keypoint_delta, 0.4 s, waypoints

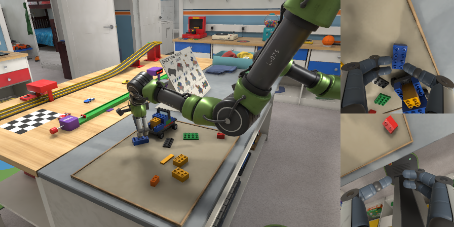R 277 414 828, 0 100 0, 77 0 64, 21, tips 0 -19 130, 12 18 131, -12 18 131. L -133 485 877, 0 100 0, -38 0 92, 21, tips 0 20 129, 12 -18 131, -12 -18 130. Base. Camera 533, -1 41 91, 100 3 0

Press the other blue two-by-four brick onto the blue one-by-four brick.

R500500500497500497504500503t500500500i500501501m500500500 L499523501499499505502499497t500500500i500500500m500500500 B500500500
